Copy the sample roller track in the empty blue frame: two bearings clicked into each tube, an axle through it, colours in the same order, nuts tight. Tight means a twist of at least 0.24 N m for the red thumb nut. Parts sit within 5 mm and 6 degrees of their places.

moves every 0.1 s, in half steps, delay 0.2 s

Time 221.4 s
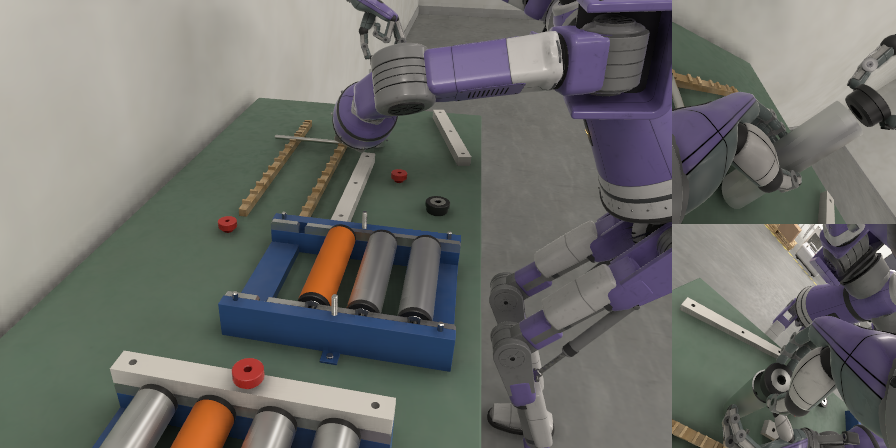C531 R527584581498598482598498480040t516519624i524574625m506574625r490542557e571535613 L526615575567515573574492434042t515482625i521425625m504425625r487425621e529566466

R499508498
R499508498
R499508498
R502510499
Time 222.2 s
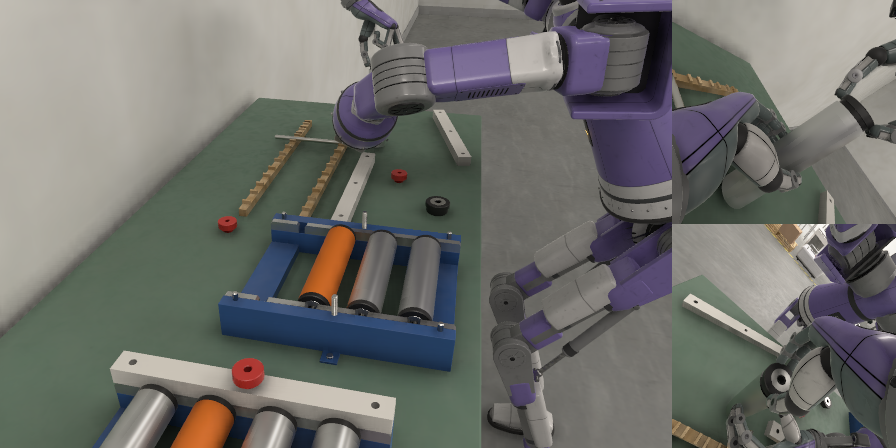C531 R527588581499598482598498480040t516519624i524574625m506574625r490542557e570536613 L526615575567515573574492434042t515482625i521425625m504425625r487425621e529566466

hold
hold
R499510498t502525494i498487498m500488497
R499518498t504538487i497480495m500482494
R499522498t504542484i497478494m500480493
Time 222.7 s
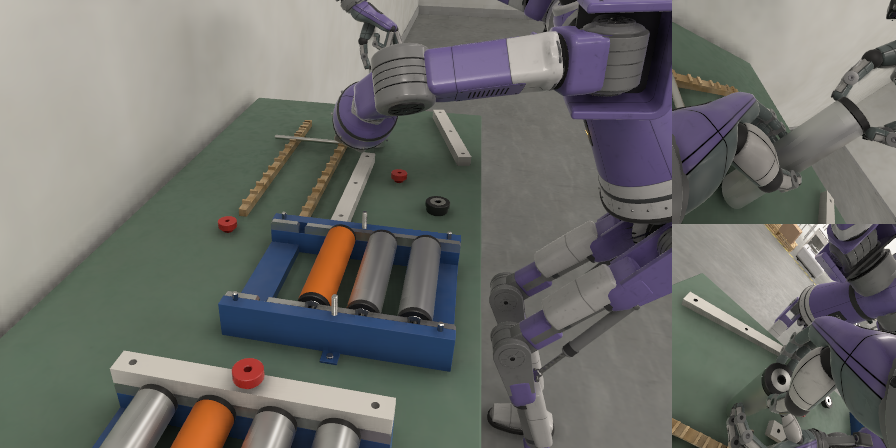C531 R527590580499598482598498480040t515519624i524574625m506574625r490542557e570537613 L526615575567515573574492434042t515482625i521425625m504425625r487425621e529566466

R499526498t505543483i497477494m500479493r500501499
R497528499i498477494
R497530499 Li499512498r501504499
hold
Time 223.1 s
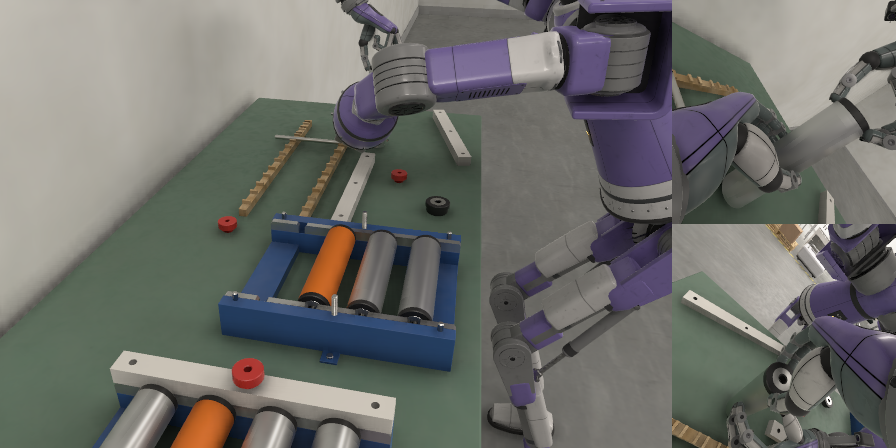C531 R528590580498598482598498480039t515520624i524574625m506574624r490543556e570537613 L526615575567515573574492434042t514482625i521426625m504425625r487425621e529566466

R498526501
R499518503
R498510505
R498502505
R499494503
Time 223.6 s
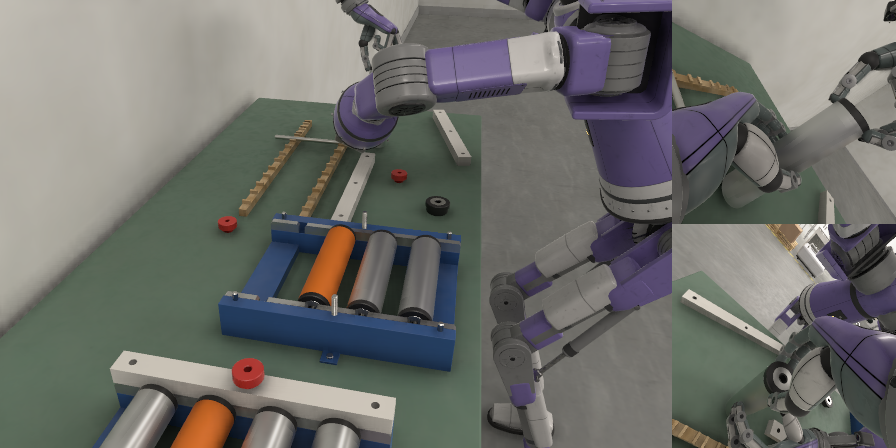C531 R528590580498598482598498480038t515521624i525573625m506574625r490543556e570537613 L526615575567515573575492434042t514482625i520426625m504425625r488425621e529566466

R499490503
R501488502
R501488502
R500492500
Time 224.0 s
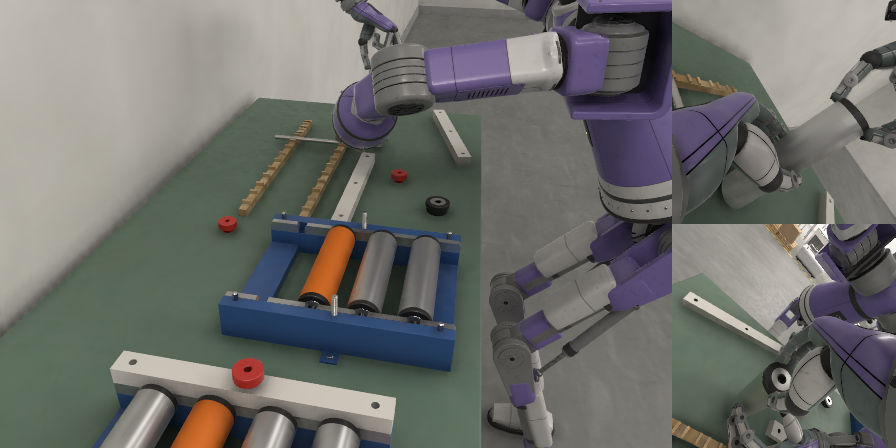C531 R527589580499598482598498480039t516520624i526573625m507574625r490543556e570537613 L526614575567515573574492434042t515482625i521425625m504425625r488425621e529566466

R500494500
hold
hold
R500500500
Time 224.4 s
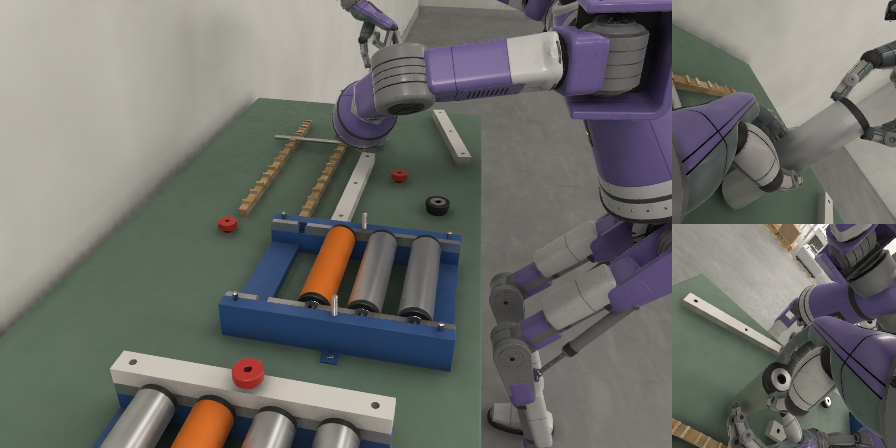C531 R527589580499598482598498480039t516520624i526573625m507574625r490543556e570537613 L526614575567515573574492434042t516482625i521425625m504425625r488426621e529566466

R499504498t502533490i497483496m499484495
R499504498t500512498i499494499m500494499
Rt500499500i500501500m500501500
Rt500499500
Rt500499500i500502500m500502500
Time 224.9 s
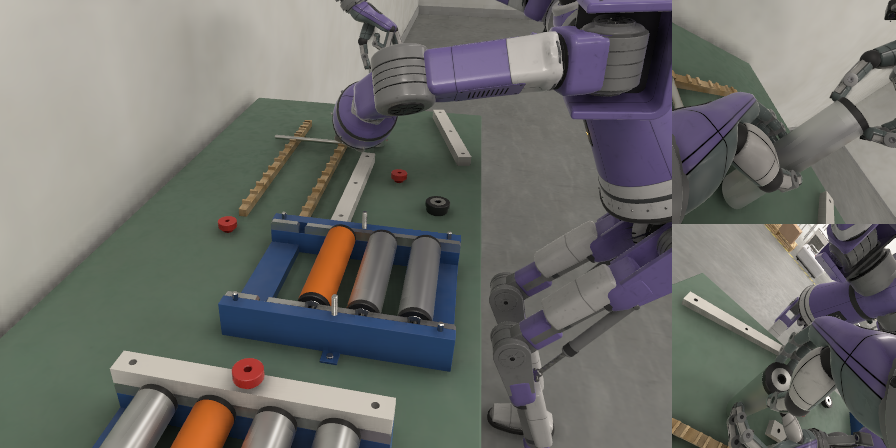C531 R527590580499598482598498480040t516519624i526574626m506574625r490543556e570537613 L526615575567515573574492434042t515482625i521425625m504425625r488426621e529566466

Rt500499500i500502500m500502500
Rt500495499i500505500m500506500r500499502
Rt500493500i499507500m500508500r500499505
Rt499495500i498504500m500505500r500499505
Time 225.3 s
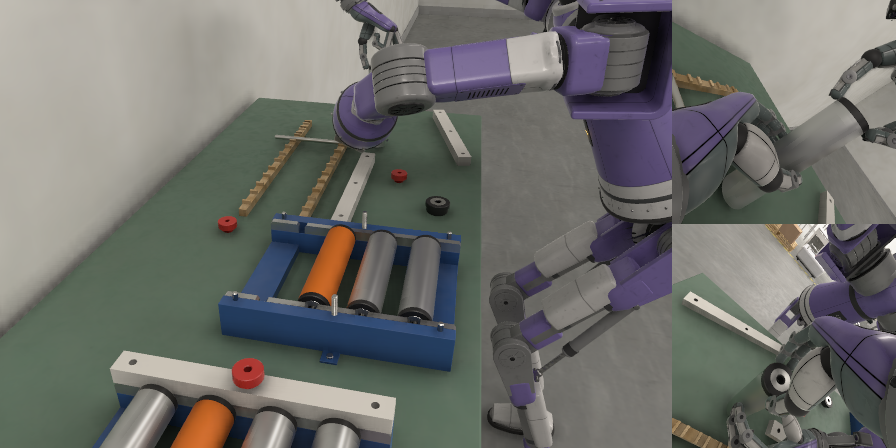C531 R527589580499598482598498480046t516516625i526577626m506577625r490543556e570537613 L526615575567515573574492434042t515482625i520425625m504425626r488426621e529566466

Rt499499500m500501500r500499505
Rm500498500r500499505 L500498500
Rr500499504 L499484498
Rt500501500r500499503 L498468494
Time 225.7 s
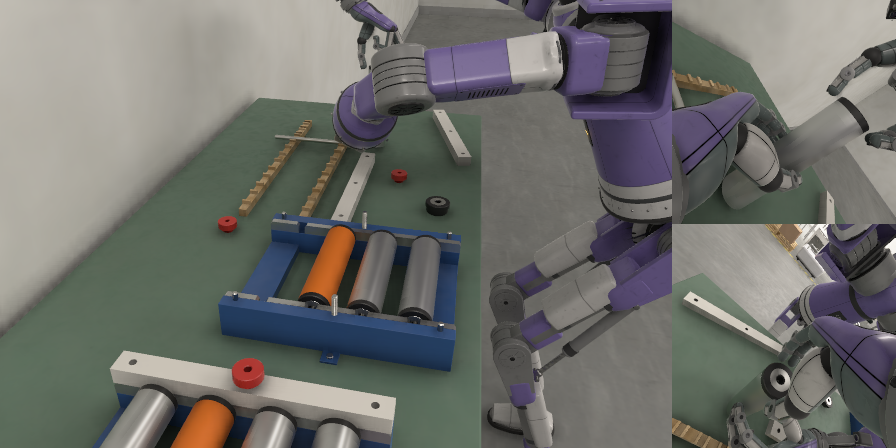C531 R527589580499598482598498480056t515511624i524582626m506582625r490541563e570537613 L526615575567515573574492434042t515482625i520425625m504425626r488426621e529566466

L494460481
R502498499t500499500i500502500m500502500 L488460466
R502484499503502503500t500498500 L481462449
R505474496512506508500 L476468438
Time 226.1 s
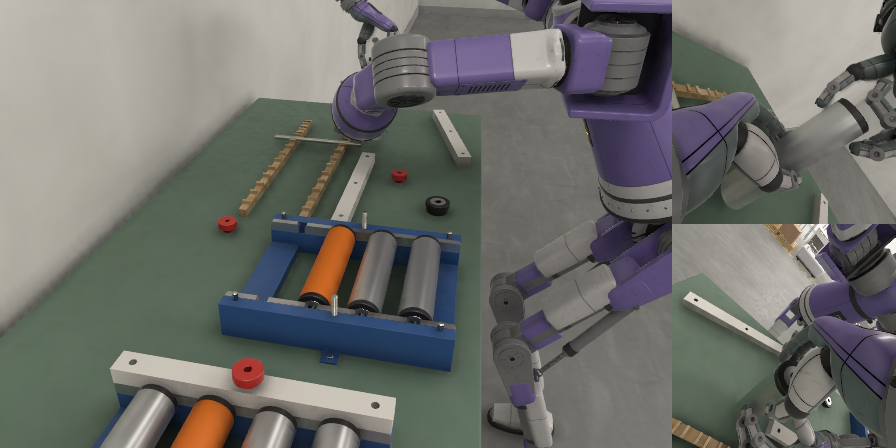C531 R527589580499598482598498480055t515512624i524582626m506582625r490540566e570537613 L524607571566515573575492434042t515482625i520425625m504425626r488426621e529560461

R511500474522512517500 L474474428e508476447
R516538445530518524500e511474500 L472480423502502499500e513486443
R522556423529520522500 L471484421e515494442
R527560408520522517500 L468484418500502500500e518490440
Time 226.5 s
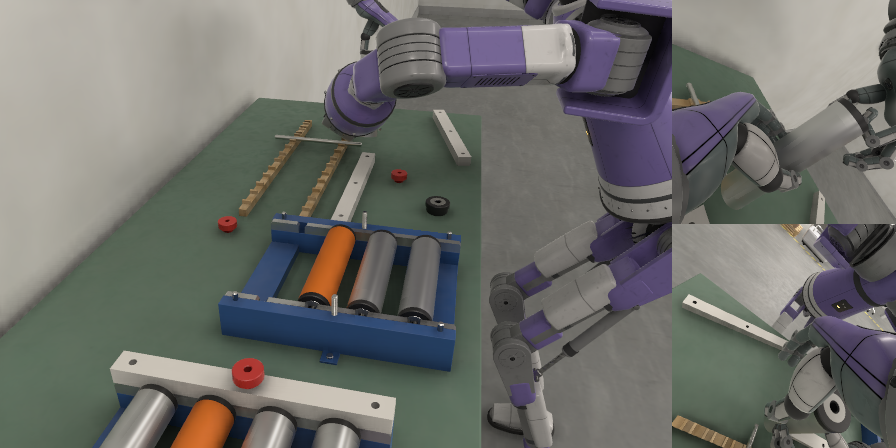C531 R529591575486599498595513473058t515510624i524583626m506583625r490540566e573532614 L519601556567515573574492434042t515482625i520425625m504425626r488426621e531554449

R529558399512524512500 L469484417e518496445
R530550396505524507500 L471484421e518496451
R532544395501522502500 L472484427e520496455
R530540396496520500500 L475486435e519496462
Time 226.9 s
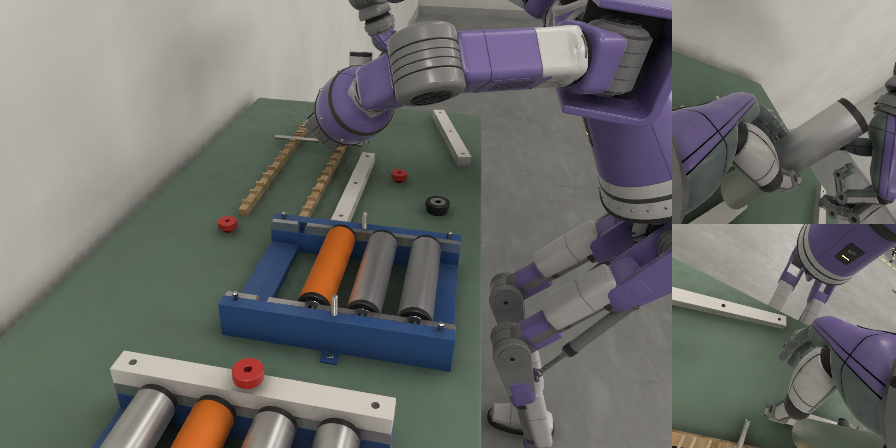C531 R534602557478597512588525461058t515510624i524583626m506583625r490540566e570531609 L513599540567515573574492433042t515482625i520425625m504425626r488426621e534553439

R532538395492520497500 L478488442
R533534393491520493500 L480488448500502500500
R529530394489520489500 L484490457
R529530394486520488500 L488494466
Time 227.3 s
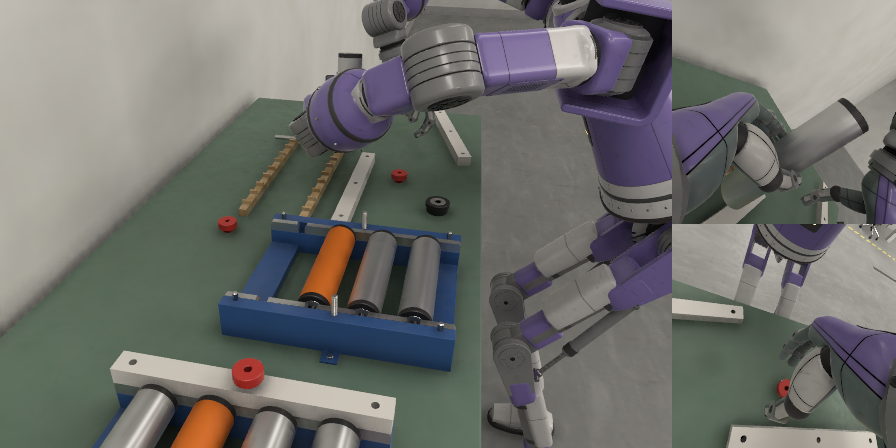C531 R542611531482597513581522445058t515510624i524583626m506583625r490540566e559533595 L507595525568515572574492433042t515482625i520425625m504425626r488426621e538551430

R531528394486518488500 L492496482
R531526398486518487500
R527524404486516487500
R521520417486514488500
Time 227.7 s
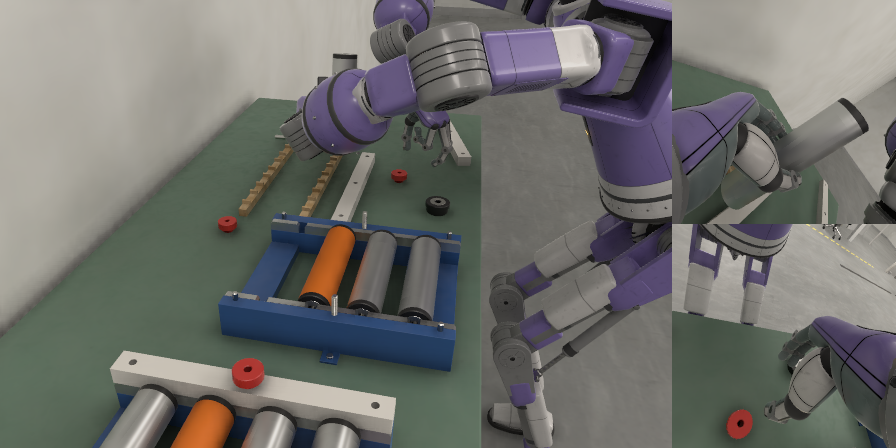C531 R549617508493600507573510433058t515510624i524583626m506583625r490540566e552540583 L505594520568515572573492433042t515482625i520425625m504425626r488426621e539551428

R518514434489512489500
R515510453492508492500
R508506473
hold
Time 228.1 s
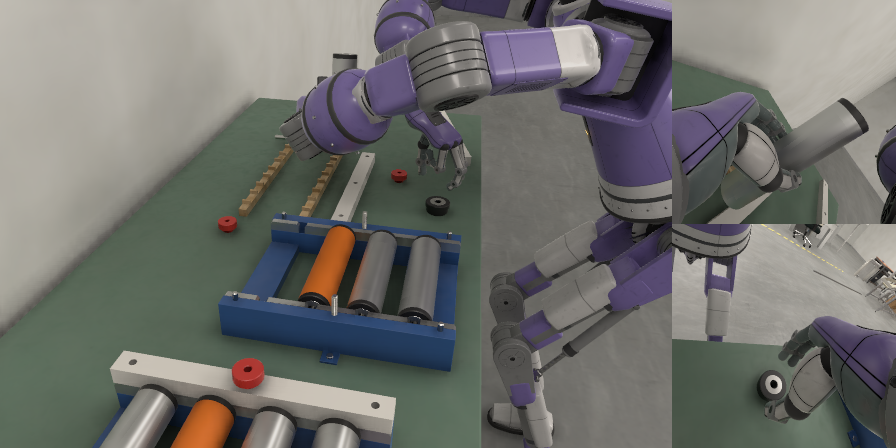C531 R553621493501600500567499426058t515510624i524583626m506583625r490540566e549546575 L505594520568515572573492433042t515482625i520425625m504425626r488426621e539551428

hold
Lt500476495i501513498m501508498r499503499
R500502500
R500510500
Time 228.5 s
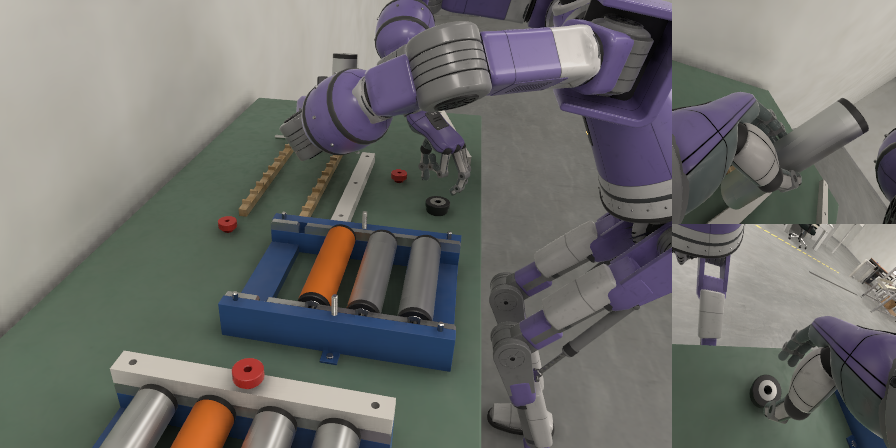C531 R553621492501600499567499426058t515510624i524583626m506583625r490540566e549546574 L505594520568515572573492433042t515482625i520425625m504425626r488426621e539551428

R500518500498500501500
R499526498
R497530499
R500528500
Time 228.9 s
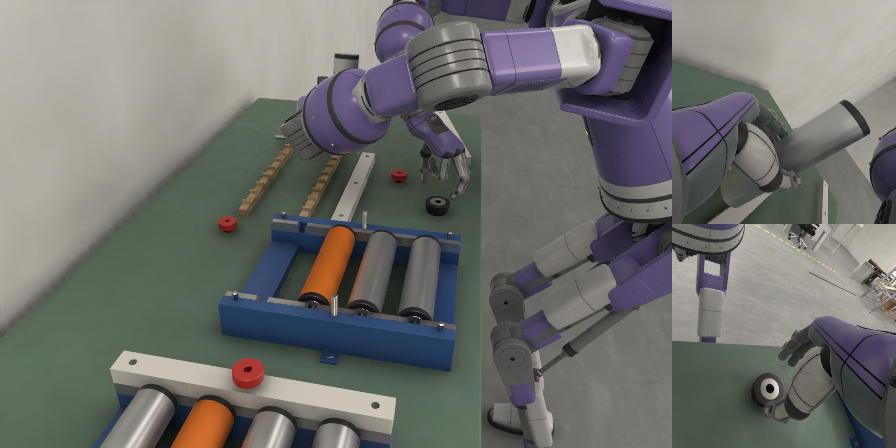C531 R553625492501600498567498426058t515510624i524583626m506583625r490540566e549549574 L505594520568515572573492433042t514482625i521426626m504425626r487425621e539551428

R500526500t500503500i500497500m500497500
R500522500t500505500i500498500m500498500
R500516500t501511499i499495499m500495499r500500498
R500508500t500502500i500499500m500499500r500500501 Lt502476495i500512498
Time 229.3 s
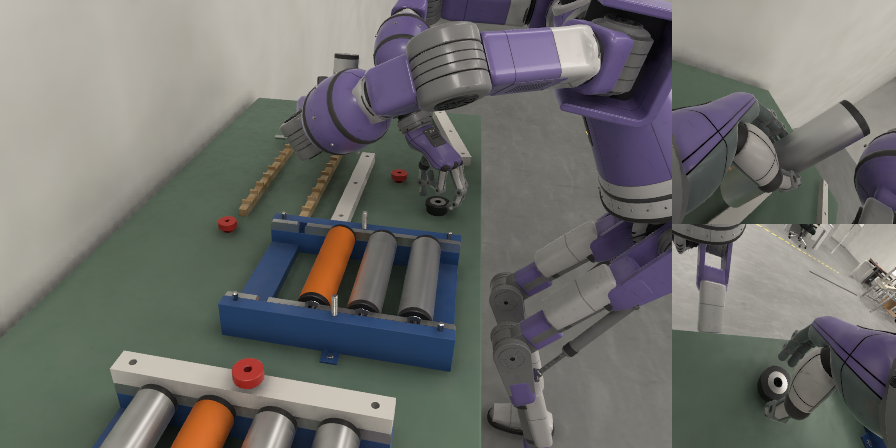C531 R553630491501600498567498426056t515512624i524582626m506582625r490540566e549552573 L505594520568515572573492433042t514482625i521426626m504425626r487425621e539551428

Rt500498500r500500501
hold
hold
Rt500503500i500497500m500497500
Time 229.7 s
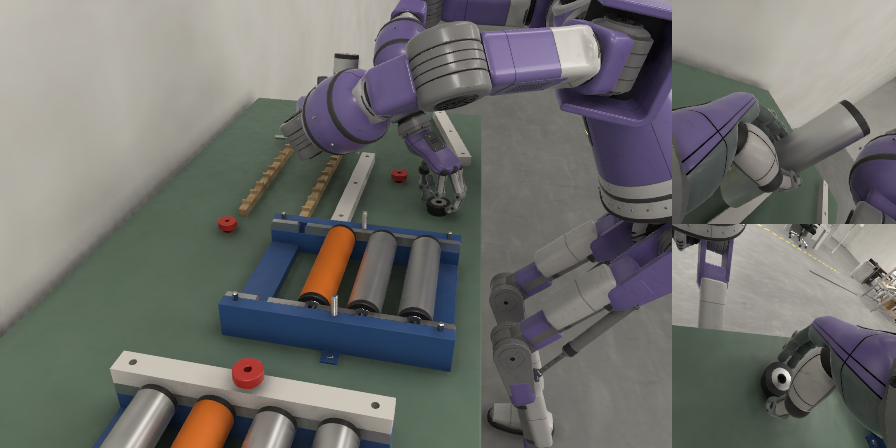C531 R553631491501600498567498426051t515515624i524581626m506580625r490540566e548553573 L505594520568515572573492433042t514482625i522426626m504425626r487425621e539551428

Rt500505500i500495500m500495500
Ri500495500m500495500
Rt500504500i500494500m500495500
Rt500499500i500494500m500500499
Rt500503500i500498500m500498500 Lt503476494
Rt501512499i499496499m500495499r500500498
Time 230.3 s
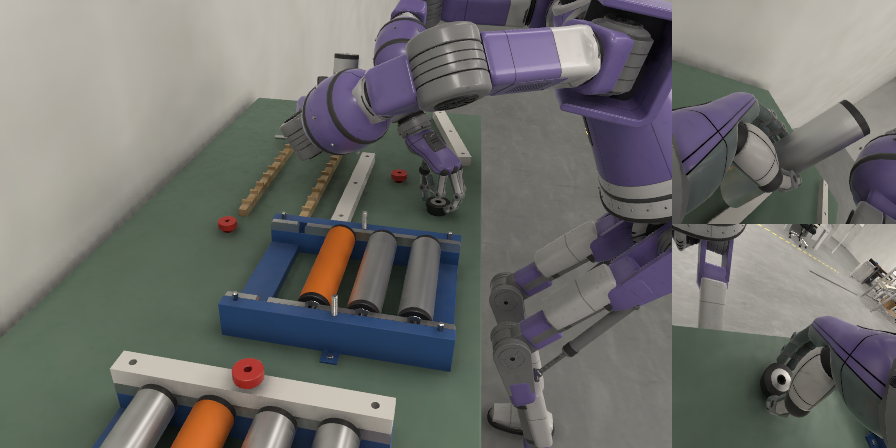C531 R553631491501600498567498426043t515517624i524575626m506575626r490540566e548553573 L505594520568515572573492433042t514482625i522426626m504425626r487425621e539551428

Rt502521496i499493498m500491498r500500497
Rt502521496i499491498m500491497
Rt501521495i499489498m500489497r500500497
Rr500500497
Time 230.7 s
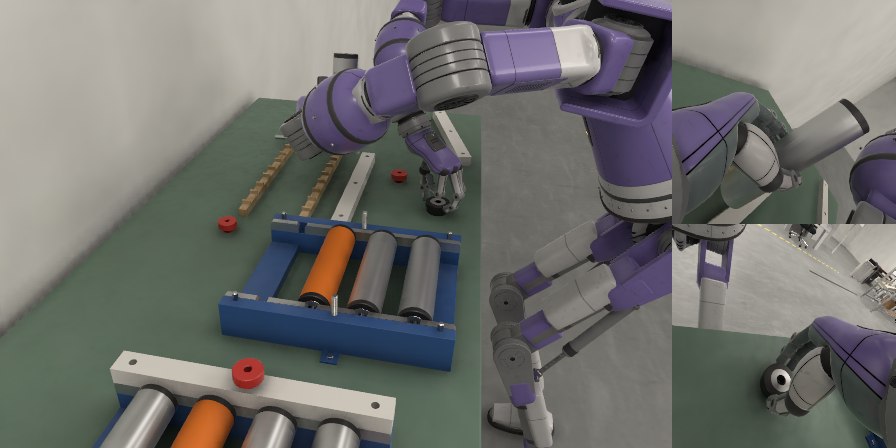C531 R553631491501600498567498426041t515519624i524574626m506575625r490540564e548553573 L505594520568515572573492433042t516482625i522425626m504425626r487425621e539551428

Rr500500497
Rr500500497
R500496500 L500498500501500502500
R499482503500502500500r500501497 L498498501500502515500
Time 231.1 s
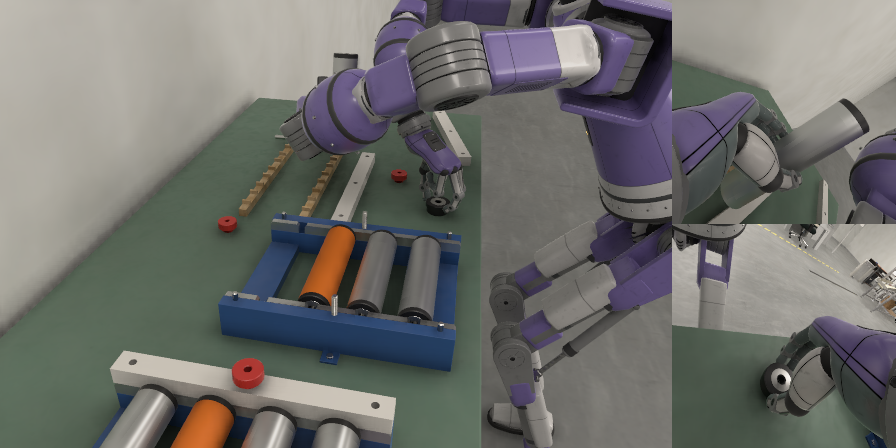C531 R553631491501600498567498426040t515519624i524574625m506575625r490540560e548553573 L505594520568515572573492433042t516482624i522425626m504425626r487425621e539551428

R498466505500504500500 L496498502500504530500
R495454513497508499500 L493496503501506543500
R489444524496514500500r500501499 L493496505500506552500
R484436533494520502500 L494496507500506556500
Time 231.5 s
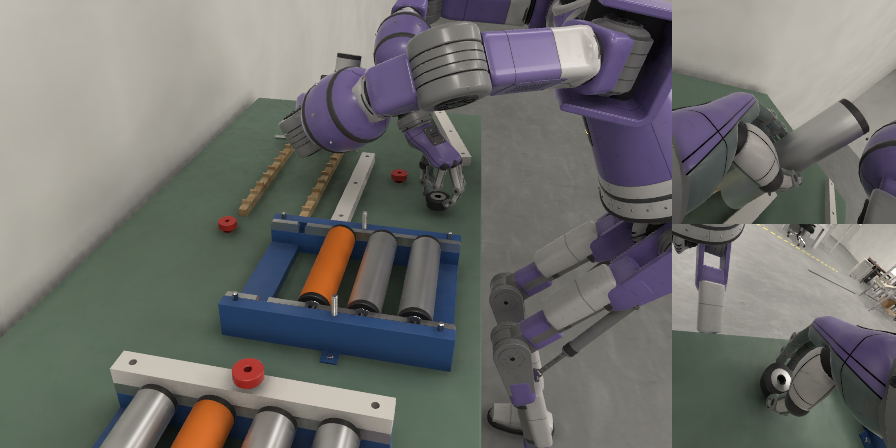C531 R553628492501600498566498425040t515519624i524574625m506575625r490541557e549550574 L505594520567523571573500431042t516482624i522425626m504425626r487425621e539551428

R480432539494524502500 L494496507498506557500
R477434544494528500500r499501499 L494496507496504558500
R475432548491530499500 L493496509496502558500
R472432551491532499500 L494498511494502559500
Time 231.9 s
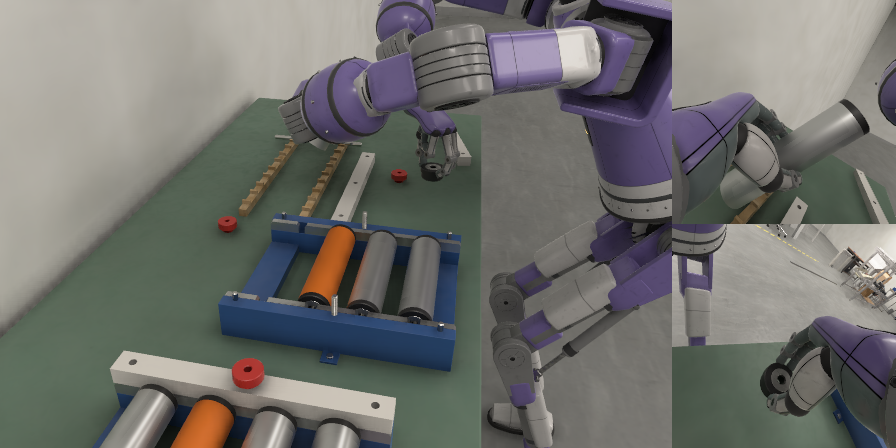C531 R549612500499600494552495415040t515519624i524574625m506575625r490542556e555539590 L502595522552552567561532428042t516482624i522425626m504425626r487425621e540550426

R470434552493532499500 L497500512494502557500
R465434552493532499500 L495500515492502558500t500476494i499513497r501503500
R465436550493532499500 L495502515492502558500
R463436552493532499500 L495502515492502558500
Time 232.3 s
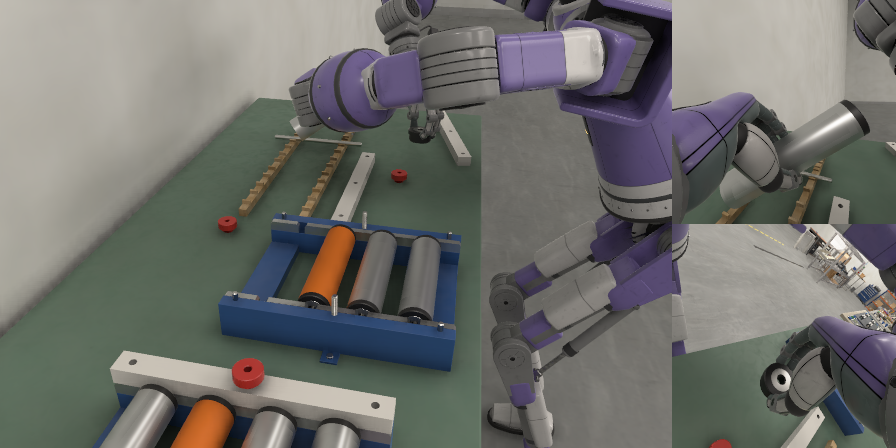C531 R542597511497599488530489405040t515519624i524574625m506575625r489543556e565532604 L500596524525573564540552425042t516482624i522425626m504425626r487425621e542550423

R463440552493532499500e548474541 L495504515489502557500
R459440552492534497500 L494504518487502557500
R456442551491534495500 L495504519489502557500
R451444553491536495500 L496508521489502557500
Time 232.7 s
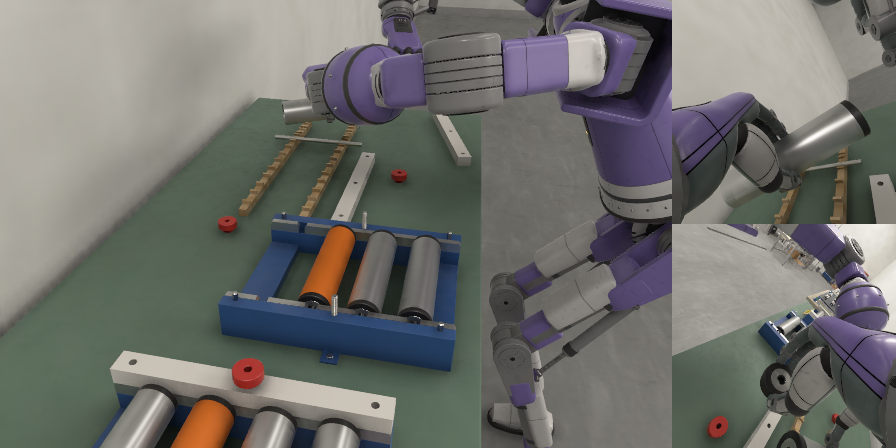C531 R535585521494598484509484402040t515519624i524574625m506575625r489543556e573528612 L498597527495581558517558421042t515482624i521426626m505425625r488425621e543551422

R448448552493536494500 L496508521487502556500
R442454553494536492500 L494508522485504558500
R439462552496534491500 L494510522485504556500
R434468550496534491500 L492510523485504556500
